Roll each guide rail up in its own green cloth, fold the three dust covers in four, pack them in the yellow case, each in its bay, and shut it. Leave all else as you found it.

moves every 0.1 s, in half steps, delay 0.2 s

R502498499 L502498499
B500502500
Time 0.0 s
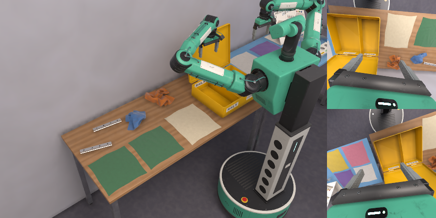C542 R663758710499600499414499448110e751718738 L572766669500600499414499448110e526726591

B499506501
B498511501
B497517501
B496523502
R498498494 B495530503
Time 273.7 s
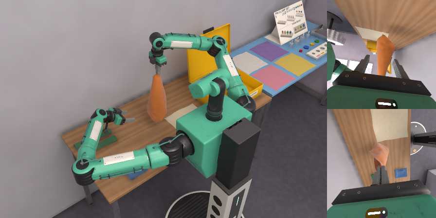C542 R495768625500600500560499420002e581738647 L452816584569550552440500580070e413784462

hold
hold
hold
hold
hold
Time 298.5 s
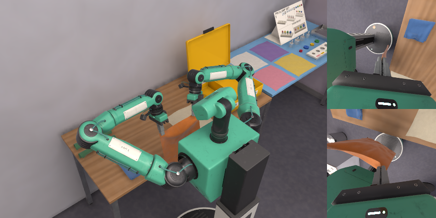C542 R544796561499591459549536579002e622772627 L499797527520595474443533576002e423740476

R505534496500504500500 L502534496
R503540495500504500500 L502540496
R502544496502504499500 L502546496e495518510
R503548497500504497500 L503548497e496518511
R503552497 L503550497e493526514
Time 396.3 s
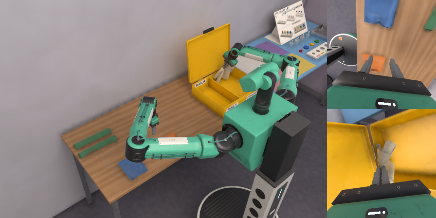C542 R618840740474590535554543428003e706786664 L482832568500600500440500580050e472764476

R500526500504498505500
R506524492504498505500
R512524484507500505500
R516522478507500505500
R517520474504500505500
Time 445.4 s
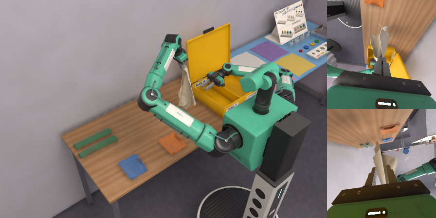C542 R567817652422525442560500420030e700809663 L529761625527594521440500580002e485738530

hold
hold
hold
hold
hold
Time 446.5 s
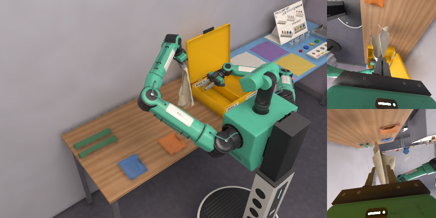C542 R567817652422525442560500420030e700809663 L529761625527594521440500580002e485738530

hold
hold
hold
hold
R499498498 L502498496499486498500
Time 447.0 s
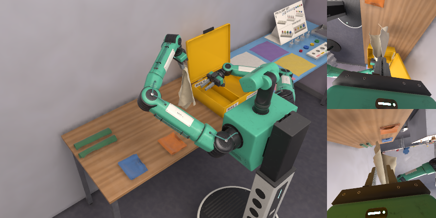C542 R567817652422525442560500420030e700809663 L529761625527594521440500580002e485738530

R497498500500498500500 L503498495499472498500e504486489
R496498498 L503498492498468501500
R496498498 L503498492498468501500
R497498500 L503496495500468500500
R497498500 L503498495498468501500
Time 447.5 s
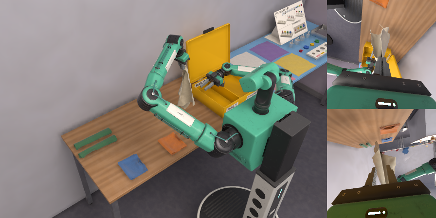C542 R566817652423525441560500420030e699809663 L530761625522594525423501564002e486734527

R496498498 L503498495497468500500
R496498498 L505498493499468498500e510480494
R496498498 L502498493500468500500
R496498498 L502498493498468501500
R494498500 L502498493498468501500
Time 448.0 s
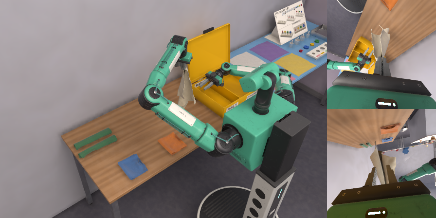C542 R565817652423525441561500420030e698809663 L531761624513595529407501537002e488729524

R494498500 L503498495498468501500
R494498500 L503498495497468500500
R494498500 L502498493497468500500e514478498
R494498500 L502498493498470501500
R496498498501500502500 L503498492498470501500
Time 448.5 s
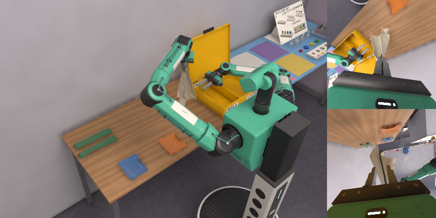C542 R563817653423525441561499420030e696810664 L531761623503596529400501507002e492724523

R496498498 L502500493500468500500
R493498498498500501500 L502498493499466498500
R493496498 L502498493499468498500e518480503
R494498500 L503498495499470498500
R494498500 L505498493499468498500
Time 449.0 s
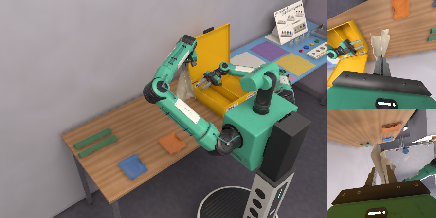C542 R562817653423524441561500420030e694810664 L532761622494596528403501477002e496718523

R493498498500500503500 L503498492499468498500
R492496499 L502498493499468498500
R492496499 L503498495499468498500
R492498499 L503498495499468498500e524482509
R492498497 L502498493498468501500
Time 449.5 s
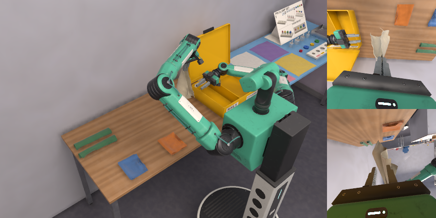C542 R560817654423523441561500420030e693811664 L533761621487596523415501448002e501714524

R492496497498500501500 L503498492498468501500
R493496498 L503498492499468498500
R492498499 L502498493499468498500
R490498498 L502500496499468498500
R490498498e489498502 L503500495499468498500e521488511
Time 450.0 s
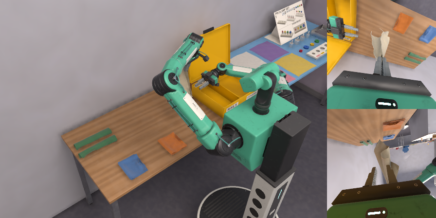C542 R557817654423522441561500421030e690812665 L534761620481597516437500422002e506709525

R492498497498500501500e487498503 L502498493499468498500
R490496495 L502496493500468500500
R490496495 L502498493502470499500
R492498497 L500500494500470497500
R490498498500500503500 L500500494499468498500
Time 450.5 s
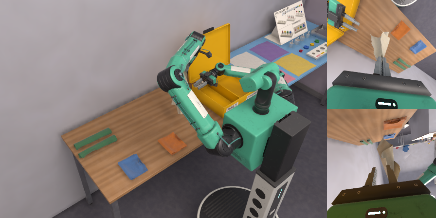C542 R555817654422521441561500421030e688812665 L534761619478597510461500408002e511706527

R489498496 L502498493500468500500e519490510
R490498495 L503496495502468499500
R490496495 L502498493500470497500
R490496495 L500500494499470498500
R488498495498502501500 L500500494500468500500e519492510
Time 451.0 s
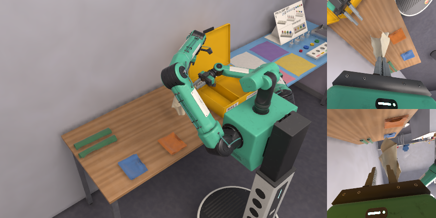C542 R552817654422520440561500421030e685813666 L535761618478597503490500400002e516704529

R488498495 L500498494502468499500
R489496494 L503496495502470499500
R489496494 L502498493499470498500
R488498495 L500500494499468498500e503504516
R488498495498500501500 L502500496502468499500e493512517
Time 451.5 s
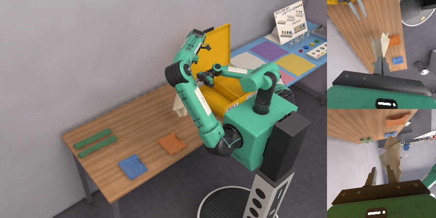C542 R549816653422519441560500420030e683814666 L535761618479598496520500402002e520702531

R488498495 L500498494502468499500
R489498494 L500498494500470500500
R493496492 L500498494500482500500
L502498496
R500498497
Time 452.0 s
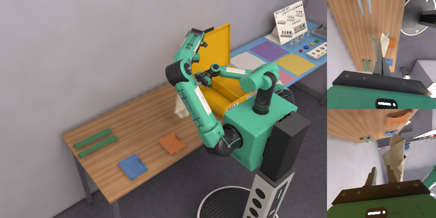C542 R546816652421518441560500420030e680814666 L535761617481598490545500411002e520703533

hold
hold
hold
hold
hold
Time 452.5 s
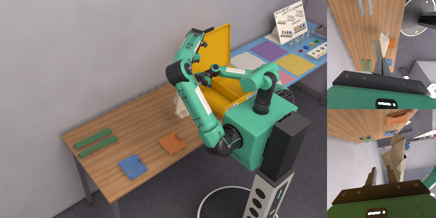C542 R546816652421518441560500420030e680814666 L536761618481598491545500411002e520703533

hold
hold
hold
hold
hold
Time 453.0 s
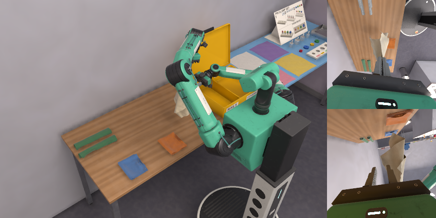C542 R546816652421518441560500420030e680814666 L536761617481598491545500411002e520703533

hold
hold
hold
hold
hold
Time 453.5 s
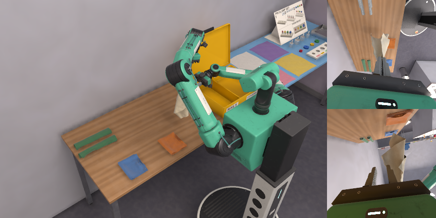C542 R546816652421518441560500420030e680814666 L536761617481598491545500411002e520703533

hold
hold
hold
hold
hold
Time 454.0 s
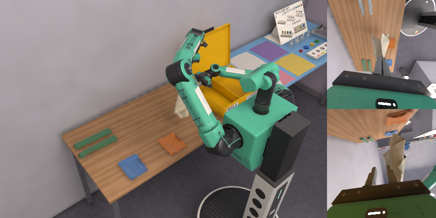C542 R546816652421518441560500420030e680814666 L536761617481598491545500411002e520703533

hold
hold
hold
hold
hold
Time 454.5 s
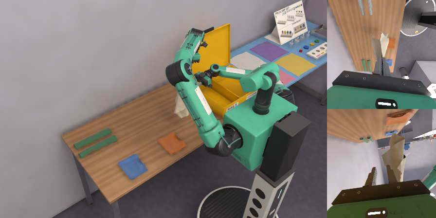C542 R546816652421518441560500420030e680814666 L536761617481598491545500411002e520703533

hold
hold
hold
hold
hold
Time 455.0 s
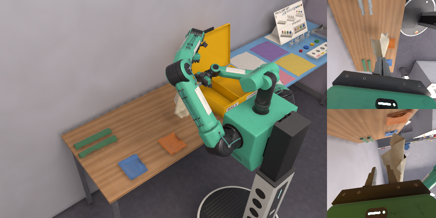C542 R546816652421518441560500420030e680814666 L536761617481598491545500411002e520703533

R500496494
R504490486506498498500 L497498500500510500500
R507482478510498494500 L494498502500522500500
R509478474509500492500 L494498502500526500500
R509478474509500492500 L494498502500526500500
